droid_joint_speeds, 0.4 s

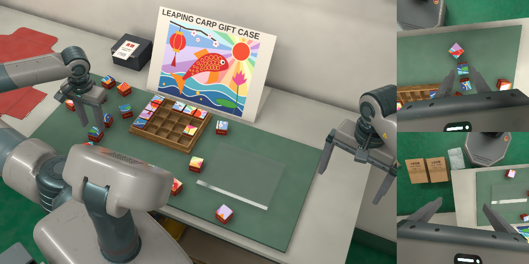R joints 104 35 -84 102 -76 101 -118, 579 -160 1051, -1 0 -100, -12 99 0, 128. L joints 79 104 -83 124 90 -85 43, 328 580 875, 0 0 -100, -39 92 0, 50. Torso joints 630. Base. Camera -91 -339 1921, 46 47 -75, 71 -70 -1

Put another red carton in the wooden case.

[0.00, 0.00, 0.00, 0.00, 0.00, 0.00, 0.00, 0.00, -0.04, 0.00, -0.06, 0.00, -0.04, 0.08, 0.01, 0.61, 0.000, 0.000, 0.000, 0.000]
